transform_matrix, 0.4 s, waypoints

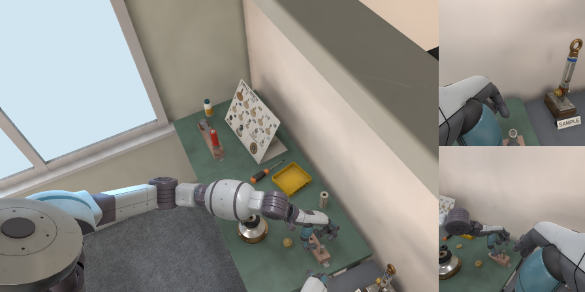R 595 -194 316, -12 45 -88, 97 26 0, 119, tips 21 -14 152, 30 130 154, 6 130 155. L 804 -32 100, 0 -48 -88, -100 -1 0, 27, tips 24 -25 133, 25 -91 135, 9 -54 92. Camera 399 -511 1438, 15 62 -77, 90 -40 -15
right matrix: -0.226 0.966 -0.122 0.595 0.853 0.257 0.454 -0.194 0.471 -0.001 -0.882 0.316; gripper: 0.119; thumb: 0.021 -0.014 0.152; index: 0.030 0.130 0.154; middle: 0.006 0.130 0.155
left matrix: 0.007 -1.000 0.001 0.804 -0.875 -0.006 -0.484 -0.032 0.484 0.002 -0.875 0.100; gripper: 0.027; thumb: 0.024 -0.025 0.133; index: 0.025 -0.091 0.135; middle: 0.009 -0.054 0.092

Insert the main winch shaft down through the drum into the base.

right matrix: -0.227 0.966 -0.122 0.595 0.853 0.257 0.454 -0.194 0.471 -0.001 -0.882 0.316
left matrix: 0.007 -1.000 0.001 0.805 -0.875 -0.006 -0.484 -0.038 0.484 0.002 -0.875 0.078; gripper: 0.018; thumb: 0.024 -0.032 0.133; index: 0.025 -0.083 0.135
